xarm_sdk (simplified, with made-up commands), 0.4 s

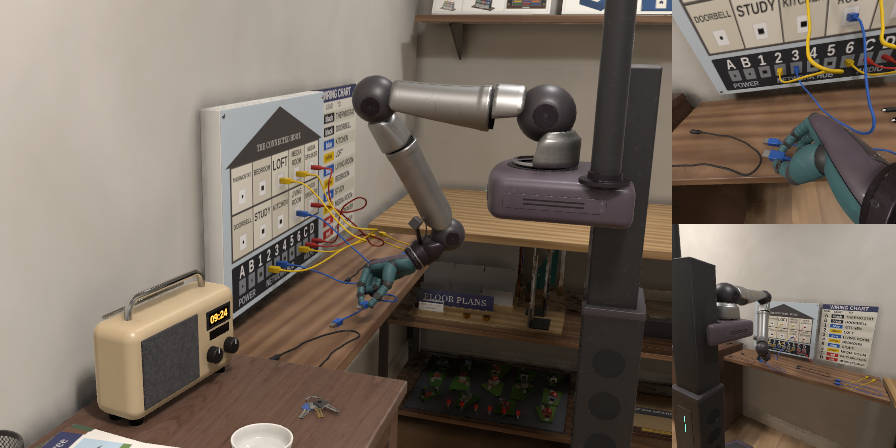R 413 41 55, 20 66 -72, 96 -29 0, 3, tips 15 34 124, 16 59 125, 7 45 64, -10 43 56, -22 42 51. Base. Camera -43 1598 624, 31 -92 -24, -95 -33 1
arm.set_servo_cartesian([413.4, 41.1, 55.2, -179.9, -43.7, 73.3])
arm.set_gripper_position(26)
arm.move_thumb(15.5, 34.1, 124.2)
arm.move_index(15.7, 58.8, 125.2)
arm.move_middle(6.6, 45.2, 63.6)
arm.move_ring(-10.0, 42.6, 56.4)
arm.move_little(-22.0, 41.8, 51.3)
base.move(0.0, 0.0, 0.0)

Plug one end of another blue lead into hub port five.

arm.set_servo_cartesian([396.0, -16.0, 112.1, -179.8, -43.8, 56.6])
arm.set_gripper_position(0)
arm.move_thumb(18.0, 53.6, 116.7)
arm.move_index(19.2, 39.3, 117.7)
arm.move_middle(6.6, 45.2, 62.6)
arm.move_ring(-10.0, 43.2, 55.8)
arm.move_little(-21.4, 41.2, 51.3)
